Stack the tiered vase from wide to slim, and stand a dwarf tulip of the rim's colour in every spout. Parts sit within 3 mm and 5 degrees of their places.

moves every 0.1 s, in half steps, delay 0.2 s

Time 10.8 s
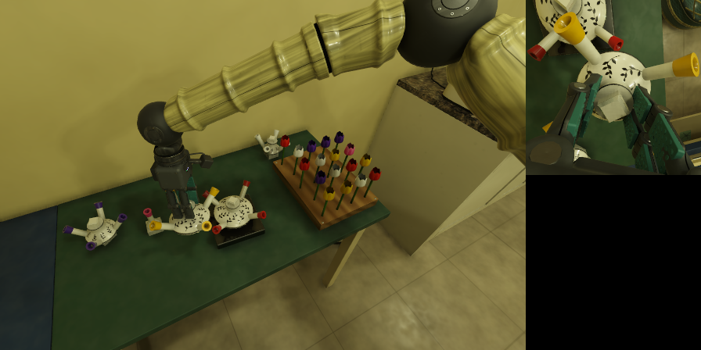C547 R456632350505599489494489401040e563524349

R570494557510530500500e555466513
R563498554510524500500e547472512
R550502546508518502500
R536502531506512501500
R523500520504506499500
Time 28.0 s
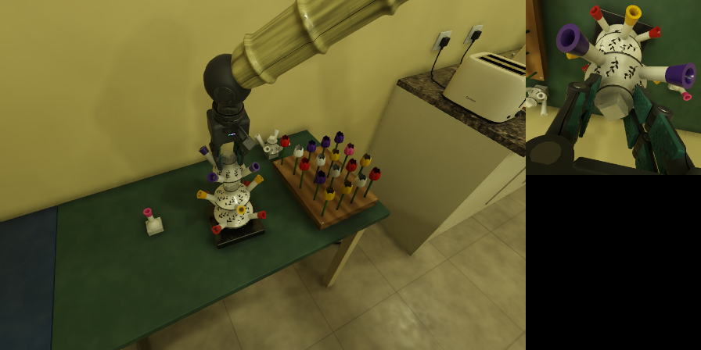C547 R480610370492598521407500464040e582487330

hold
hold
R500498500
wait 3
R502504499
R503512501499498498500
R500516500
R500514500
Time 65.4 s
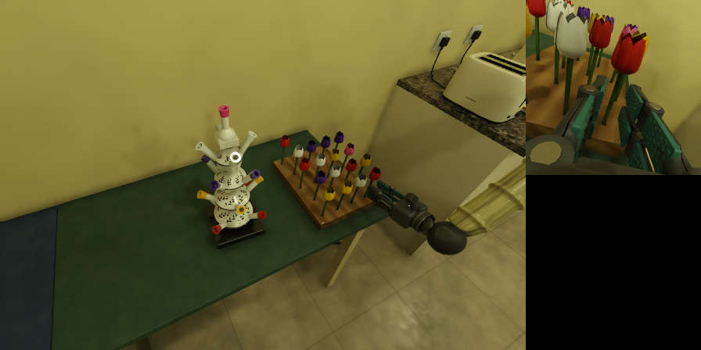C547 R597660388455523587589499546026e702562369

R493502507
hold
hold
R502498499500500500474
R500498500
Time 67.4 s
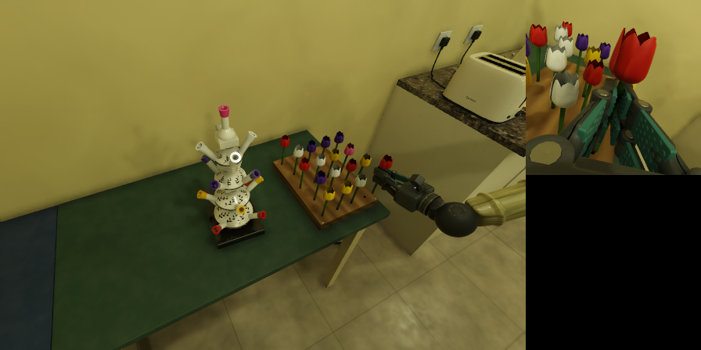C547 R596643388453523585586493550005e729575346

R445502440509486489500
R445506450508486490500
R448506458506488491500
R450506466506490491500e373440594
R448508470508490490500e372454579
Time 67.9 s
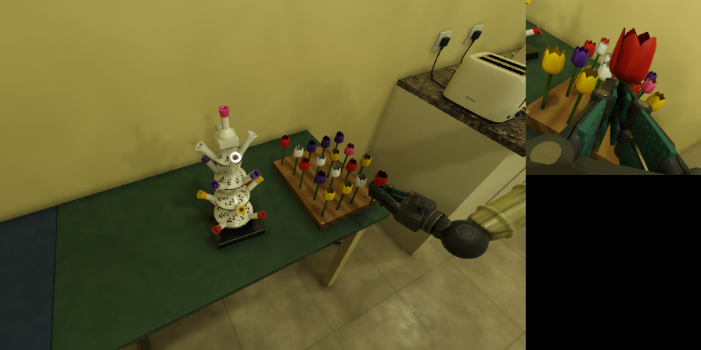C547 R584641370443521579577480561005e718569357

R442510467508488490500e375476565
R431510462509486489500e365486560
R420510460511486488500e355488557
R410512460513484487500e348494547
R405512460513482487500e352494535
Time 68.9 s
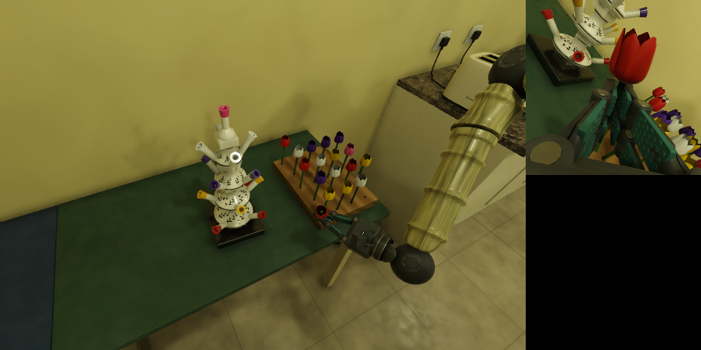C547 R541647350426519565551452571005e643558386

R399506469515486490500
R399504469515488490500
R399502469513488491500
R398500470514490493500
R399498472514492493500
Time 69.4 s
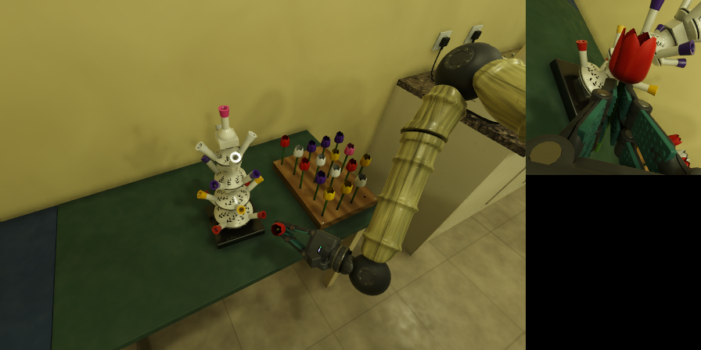C547 R513649341420517558537437569005e610558384

R399496472512492492500
R399494472510492493500
R398490475511494495500
R400488474511496495500
R408486475509496496500
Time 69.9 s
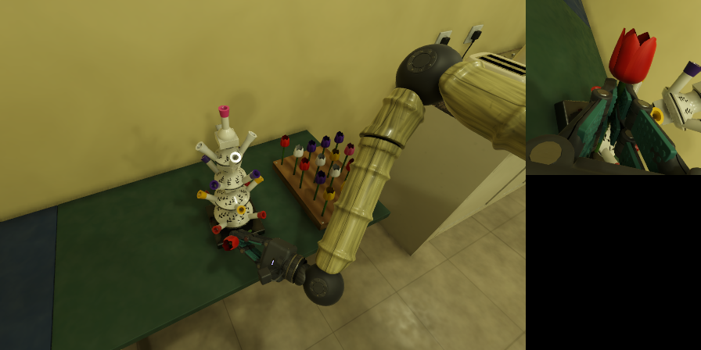C547 R485648333417515554528427563005e585557376

R418484478508496497500
R439484485505498497500
R460486491
R479492495
hold
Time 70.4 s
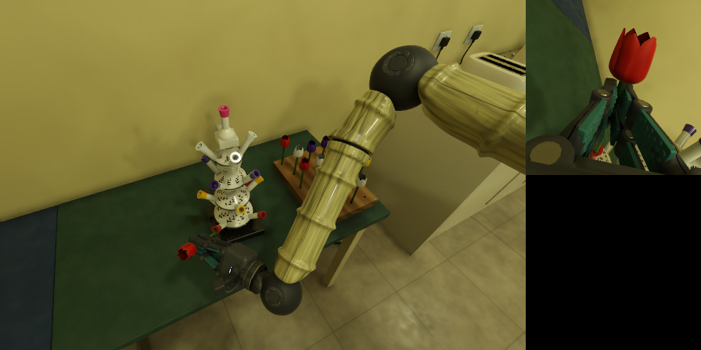C547 R462644327416514553524422558005e566554366

hold
hold
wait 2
R501502502
hold
R501500502
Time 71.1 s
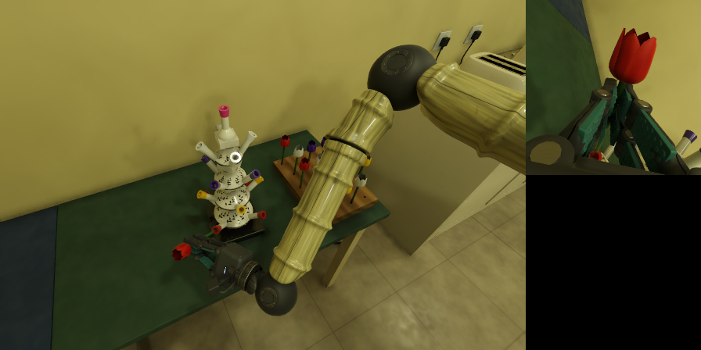C547 R462644327416514553524422558005e566554366

hold
hold
R503504505
R506510513
R506514515
R506514515e504502502
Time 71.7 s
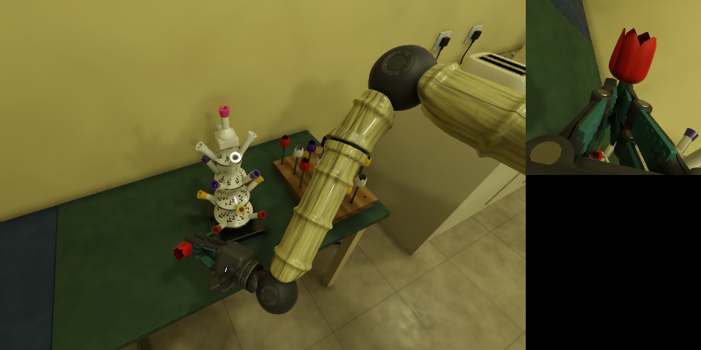C547 R463646329416514553524422558005e567555367

R508516519
R510518522
R511522527
R511524527
R510518522
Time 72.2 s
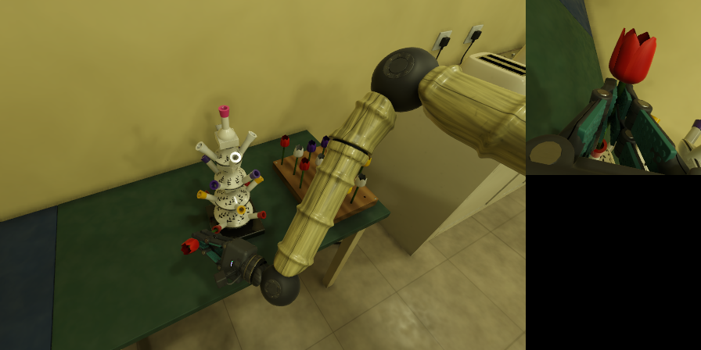C547 R465650334416514553524422558005e569556368

R508514516
R505510511
R503506508500500500520
hold
R501500502
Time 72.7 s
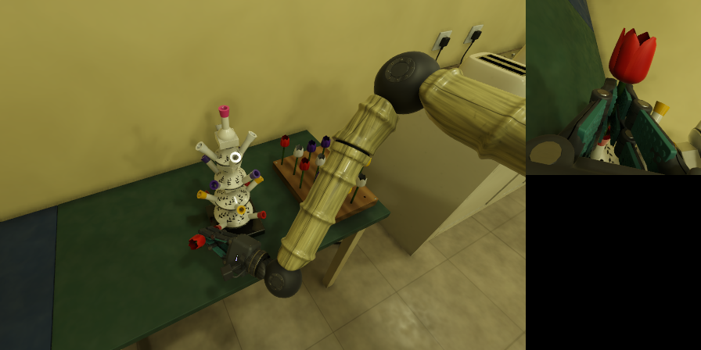C547 R467654339416514553524422558006e571558369

hold
hold
R499500498
hold
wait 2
R510498493
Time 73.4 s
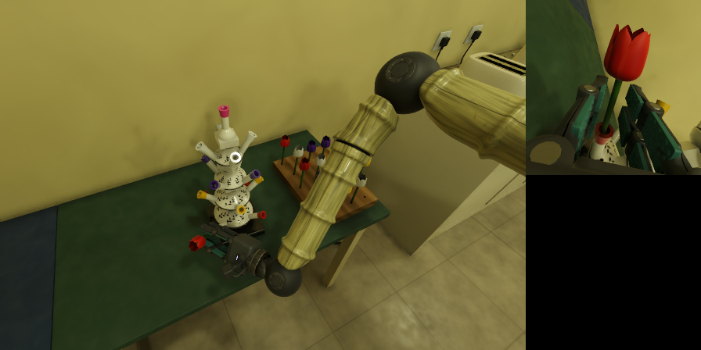C547 R467654340416514553524422558026e572558370

R522496485
R536494475
R550494471
R567502481498502504500
R580514497494502506500
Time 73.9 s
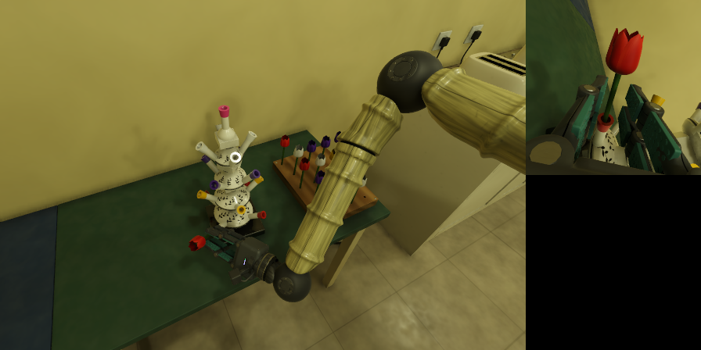C547 R474653335416514553524422558026e574558371

R590520509488504511500
R594520514483508514500
R595520515480510516500
R595520515477512520500
R594518518477514520500
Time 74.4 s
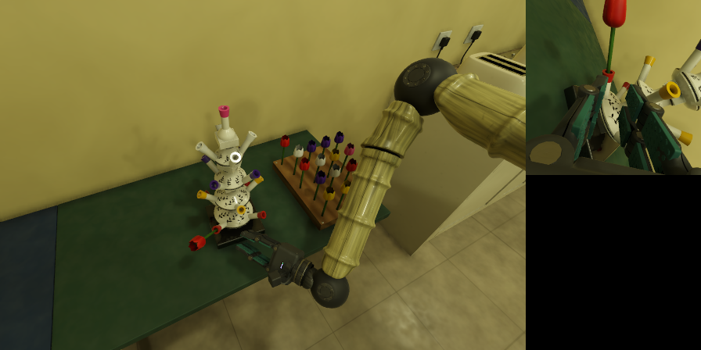C547 R496658336418513555533431565026e587563377

R589516522476516518500
R588512523476518518500
R585510522477518520500
R583508523478520517500
R583506526480520516500
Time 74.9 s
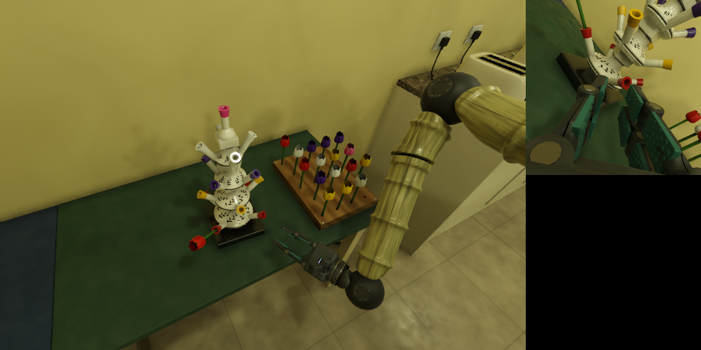C547 R521662342424513564553454572026e609573383

R582504529481522518500
R585502529481522518500
R582498532482522517500
R583496538482524517500
R584492542484526516500
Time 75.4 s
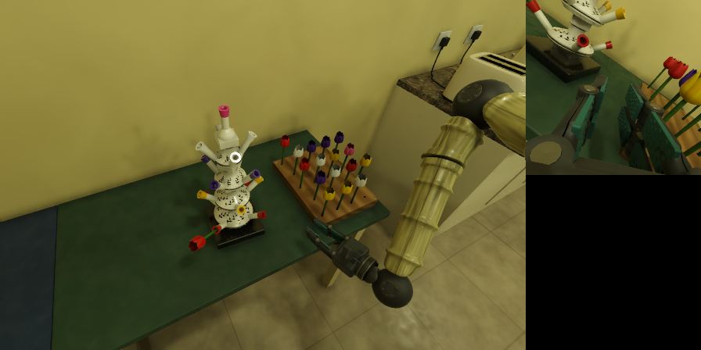C547 R545663350436516575572479566026e631578385

R585490544487524513500
R581490544489520512500
R570490542492518510500
R551492533494514506500
R533494521497508502500
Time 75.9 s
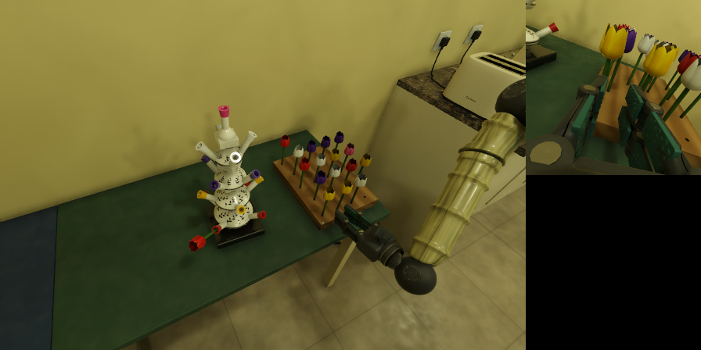C547 R567661362451519585586497551026e657575384

R517496510
R507498503
hold
hold
hold
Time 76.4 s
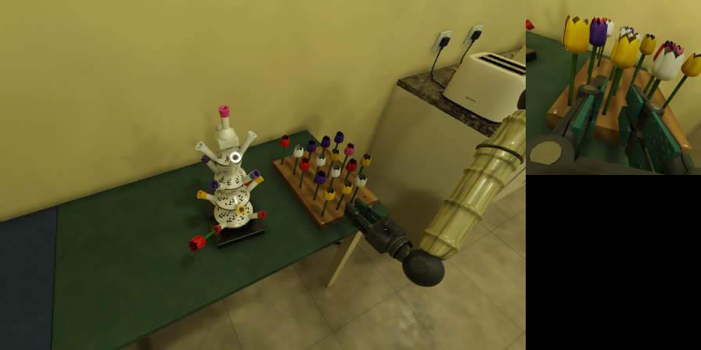C547 R574660367455520587589500546026e667572382

R497500499
R491502508
R484504526501500502500
R479508541
R476510550
R477508545
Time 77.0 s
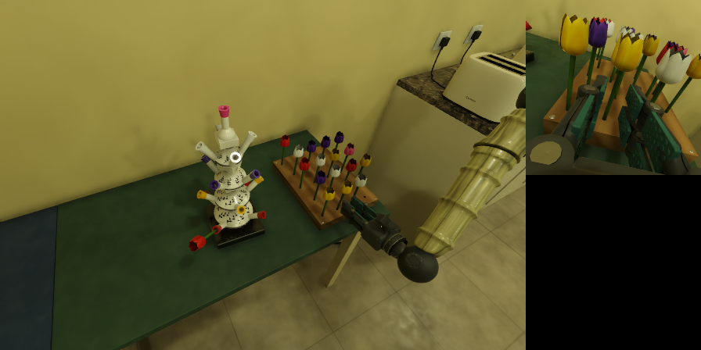C547 R571661371455519587589501546026e666572382

R483504528
R492502513
R497500502
hold
R500498500500500500474
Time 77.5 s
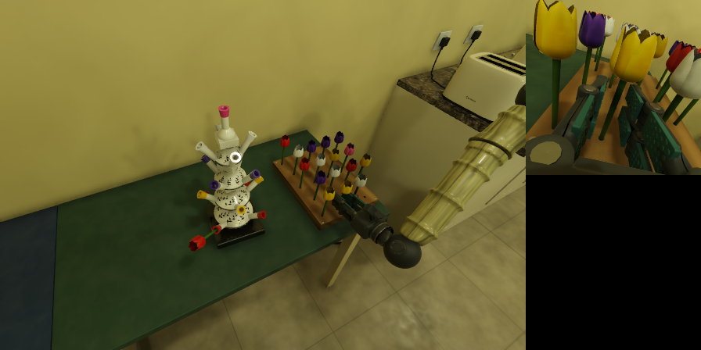C547 R567663379455519587589500546026e665571382

hold
hold
R499500498
hold
hold
hold
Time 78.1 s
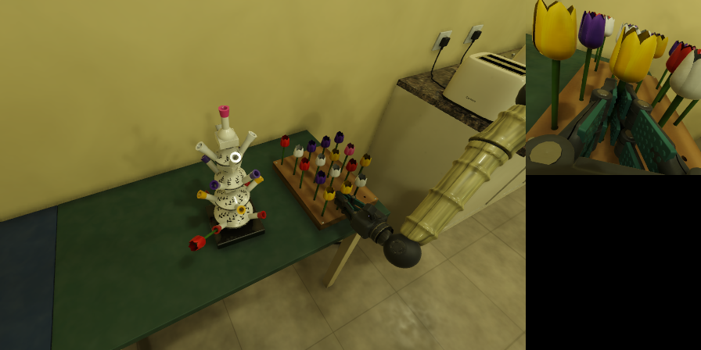C547 R567662379455519587589500546005e665570382

hold
R499488498
R499472498
R499450498
R503436493
R511438471511494502500
R520446448527490504500
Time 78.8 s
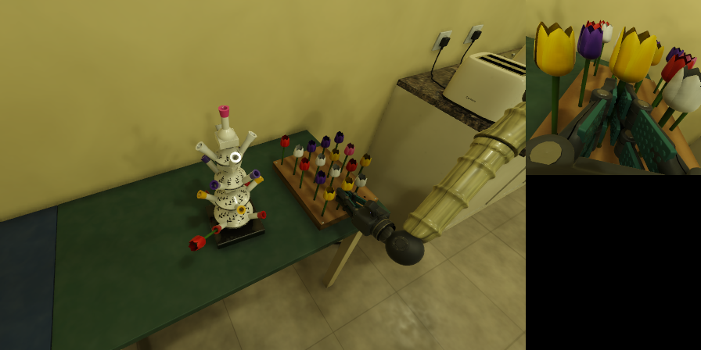C547 R567657379455519587589500546005e669568382

R515454437534488504500
R506458433533486502500
R491462433533484502500
R481464436534484501500
R470466441533484499500e449518510
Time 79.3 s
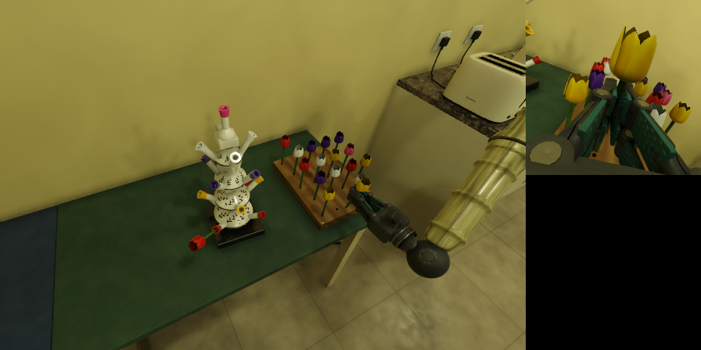C547 R570641364445499584583490554005e670568381

R457468444532484498500e464524507
R448472448531482496500e461520507
R441476453530480494500
R432476457530478494500
R427478463527478494500
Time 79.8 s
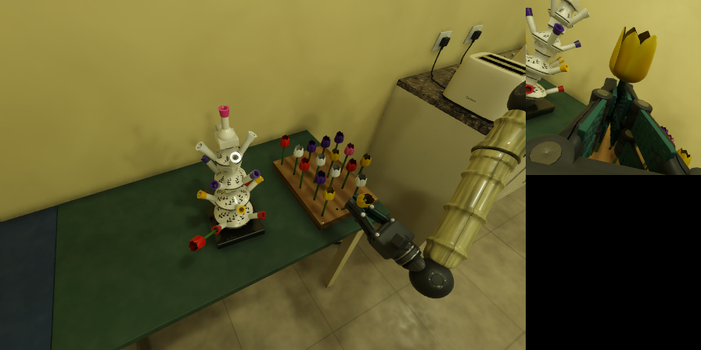C547 R561633351434478572575473560005e661573383

R422480466525476490500
R417482467523474487500
R409482470520474487500
R404484473515472487500
R402486477513472487500
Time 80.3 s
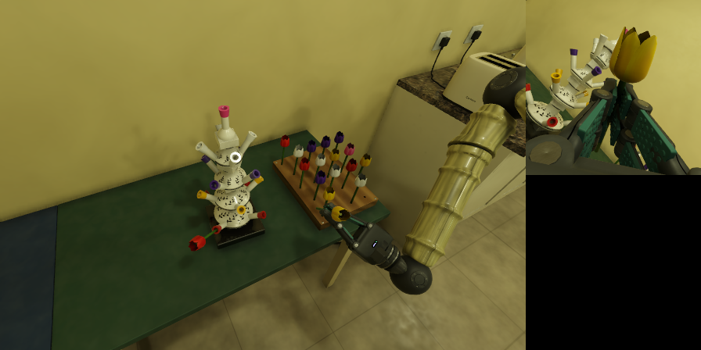C547 R541627340419468549559452565005e645569386

R400488481510472486500
R401488485505474487500
R402490487501478487500e451464499
R412490487499482488500
R426492490499484491500
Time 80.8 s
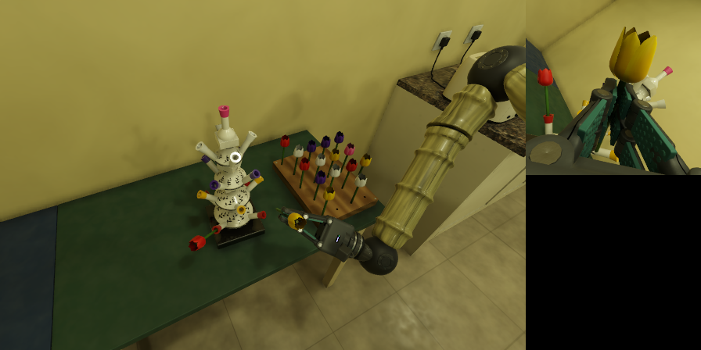C547 R514623334407473524536439571005e630559386

R446494495
R463496496499496498500
R482496498
hold
hold
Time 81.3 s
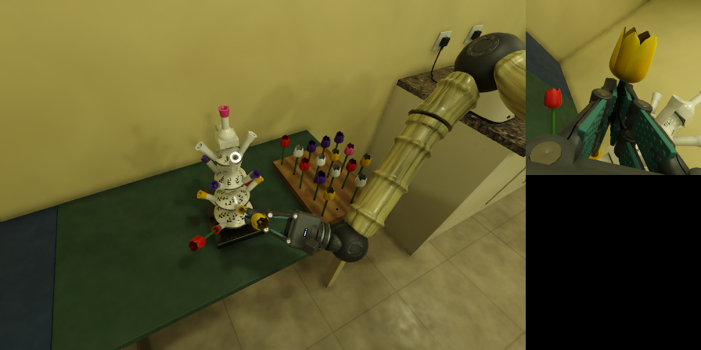C547 R496622332403479513524438574005e619554385

hold
R499506506499500498500
R498512511
R495514513
R494516516
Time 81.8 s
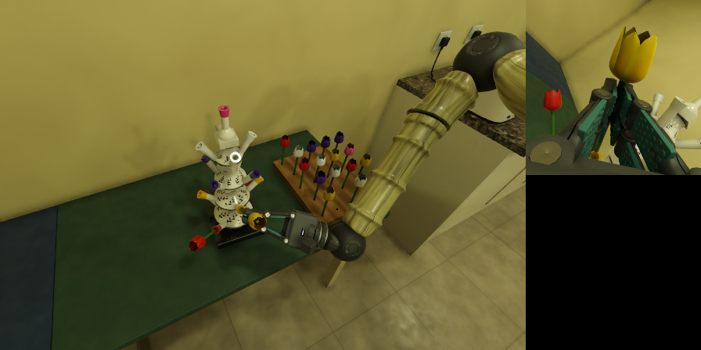C547 R495622333403479513523438575005e618553385

R493518519
R492522520
R491526523
R490526524
R490520521
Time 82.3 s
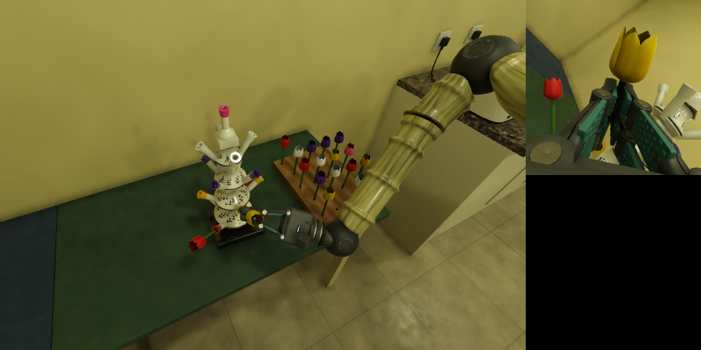C547 R493628338403479513523438575005e617556385

R493516514
R496510508
R497504502500500500520
R498502501
R500500500
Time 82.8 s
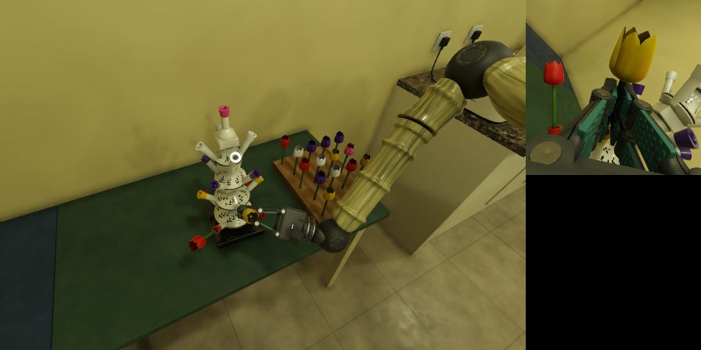C547 R492632343403479513523438575005e616557385

hold
hold
hold
R511502498
R524504496
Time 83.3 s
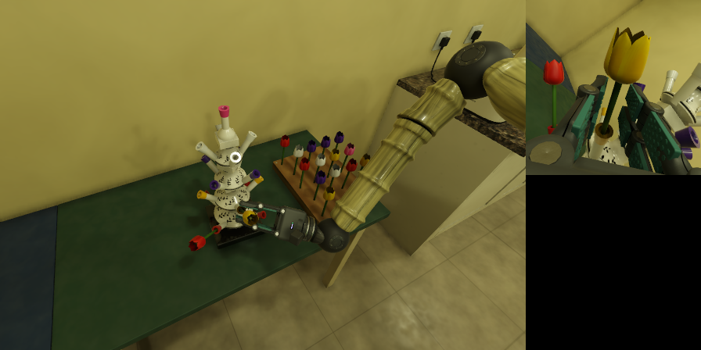C547 R491632343403479513523438575026e616558385

R542508494
R558512492498500501500
R572520495492506506500
R582522503484514508500
R587528504478518510500
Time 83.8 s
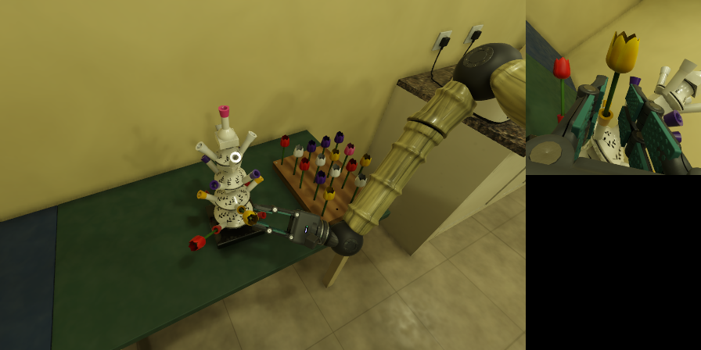C547 R504635342404478516526441576026e624560386

R587530507476520511500
R582530507476522511500
R578530508475522510500
R574530510474522508500
R572530509474522508500
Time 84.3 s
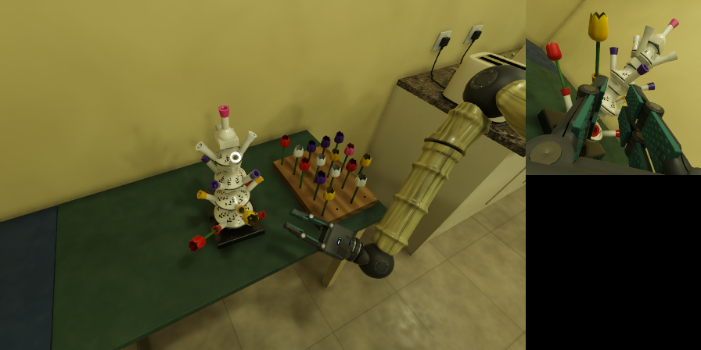C547 R527643344411477538545461581026e636572386

R568530512475522505500
R567532513473522504500
R566530516475524502500
R567530520476524500500
R566528526474524498500
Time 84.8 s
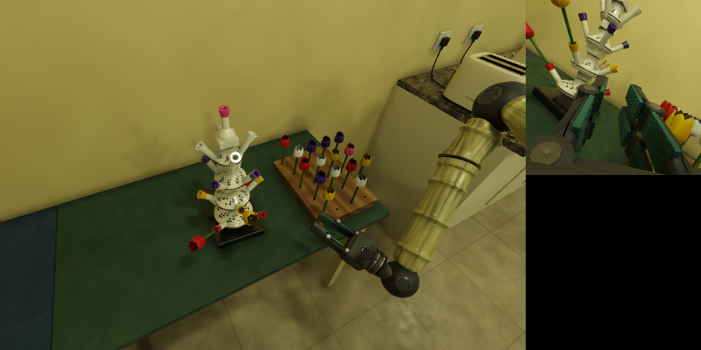C547 R547652348422486561563483576026e646579384

R566524533474524498500
R570522539475524495500
R572516546478524493500e577482489
R575510553480526492500e586476485
R577506557480524492500
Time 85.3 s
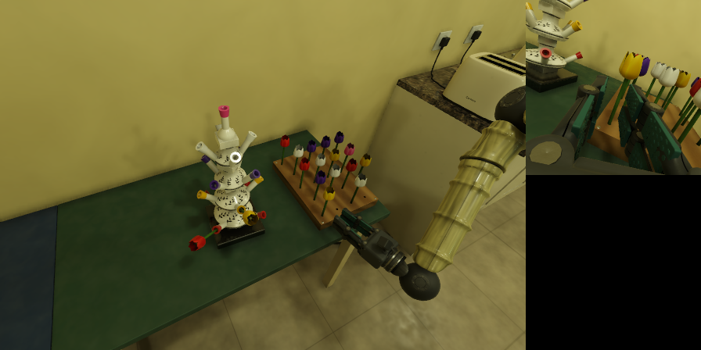C547 R564658357436503577577496564026e658579383

R573502554483522492500
R568500551487518492500
R552498537491512494500
R537498526495508496500
R518500512
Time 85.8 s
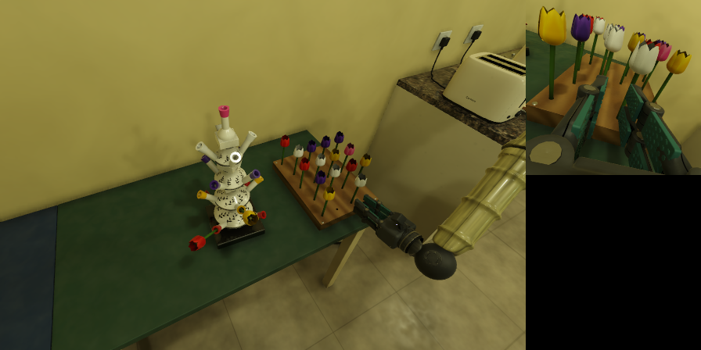C547 R585659372454521586588499548026e686569376

hold
hold
R500498500
R499498503
R490502517
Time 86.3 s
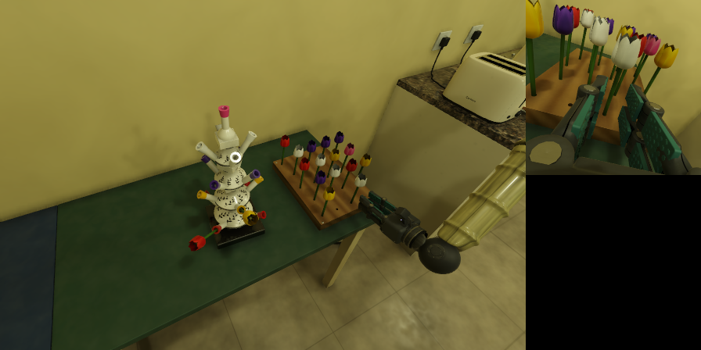C547 R587659374455522587589498546026e689568375

R479508533
R473512545
R473512550
R481508537
R489502522
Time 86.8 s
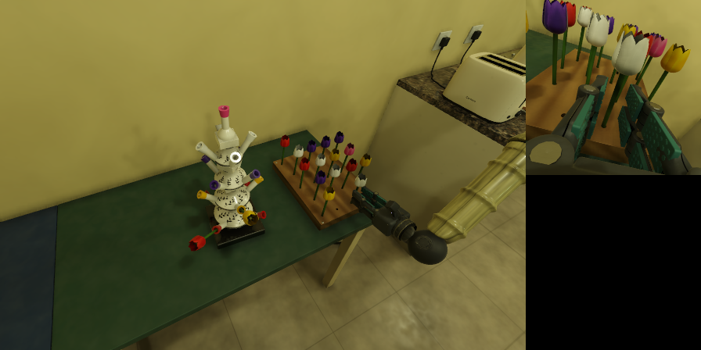C547 R582662384455522587589498546026e686568376

R494500509
hold
hold
R502500499498500501474
hold
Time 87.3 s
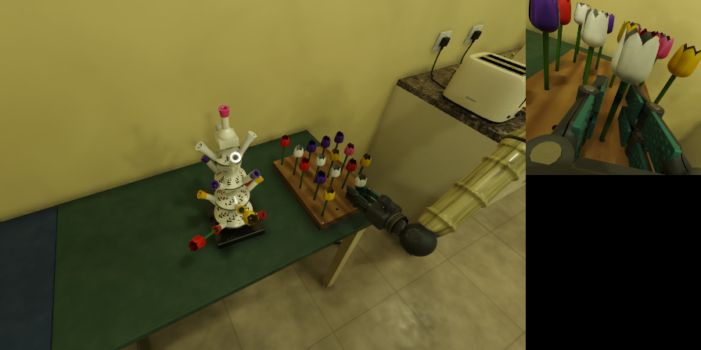C547 R580662387455522587589498546026e685568377

R499498498500500500500
hold
hold
hold
R499486498
R497470499
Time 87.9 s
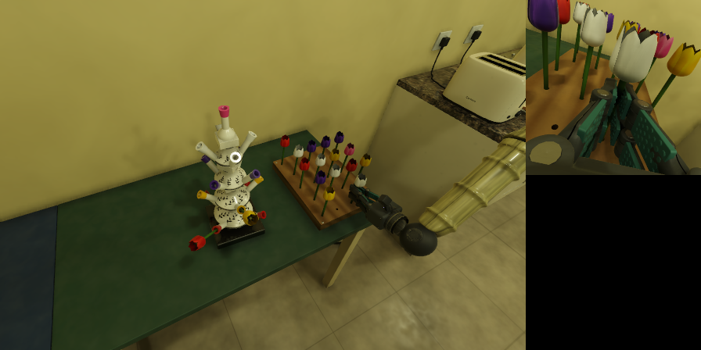C547 R580663387456522587589499546005e685568376

R499450498
R495436496499500498500
R477428491490502492500
R455424487484502484500
R443424483480504477500
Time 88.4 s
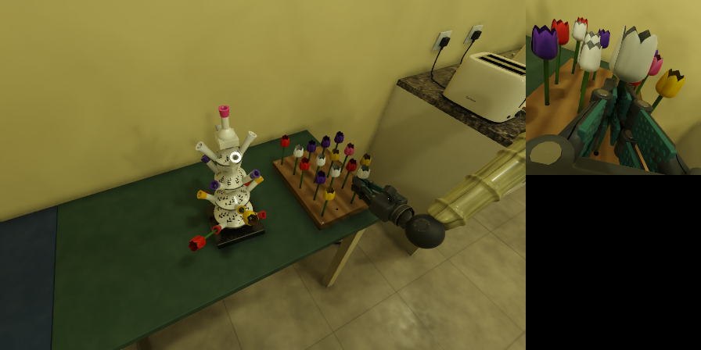C547 R579651386456524587589498546005e693565373

R440426483476504475500
R441428480475504474500
R439428478477502472500
R437430478477502472500e431470530
R434430474477502472500
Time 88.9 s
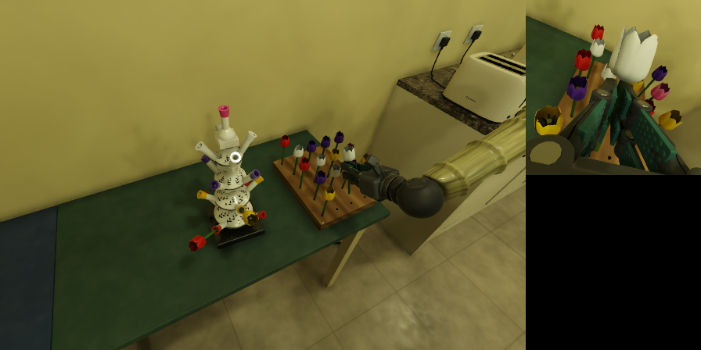C547 R564630382467550580589487544005e690559375

R433430473478500474500
R429428473480500475500
R428430472483498475500
R428430472487498477500
R428432472489498481500
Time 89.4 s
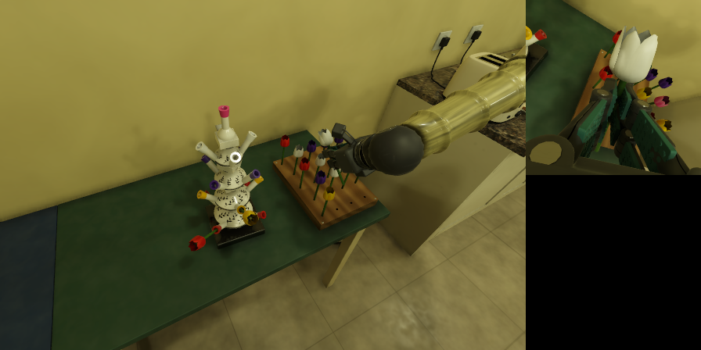C547 R546611374482572567584475549005e668548383

R427434470493496483500e400454505
R425436468497494485500e401458500
R423440468502494489500e403456496
R423440468507494493500e404456490
R422442466510492493500
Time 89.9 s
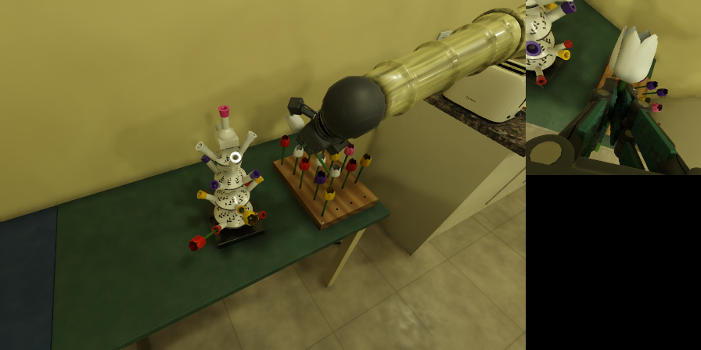C547 R526593366492578562577465554005e640534385

R419446466515492497500e404440476
R414452466517492500500e405428467
R413456467521492503500e406420457
R410460467525492505500e403422450
R408466471527492508500e403446450
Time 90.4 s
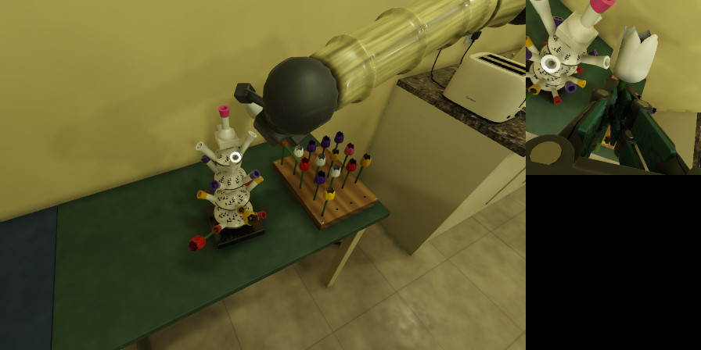C547 R503579357491570570571456554005e613518379

R407474476531492510500e404470454
R402488484534492511500
R398498492532492512500
R397506505533494514500
R403512517533494514500
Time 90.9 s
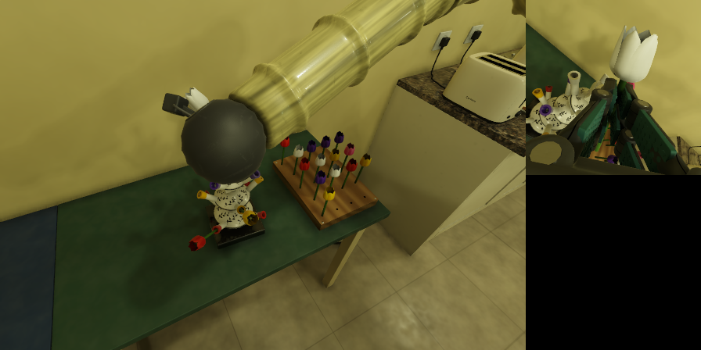C547 R474572351480545587572447544005e581505363

R415518528529494511500
R430516533524496510500
R450512529516496509500
R469508521511496505500
R486504512
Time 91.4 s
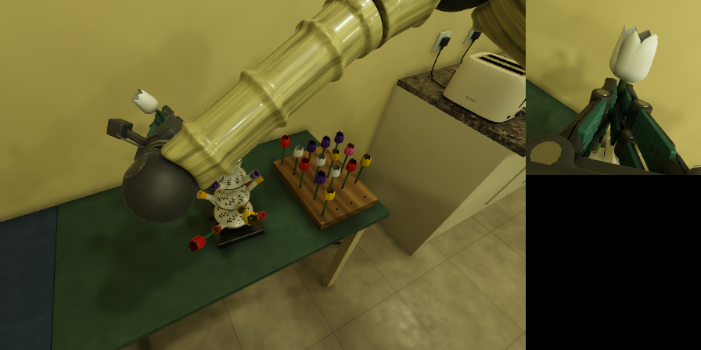C547 R454575356475522594576445533005e565509355

hold
hold
hold
hold
R506508506500502500500
R510514508
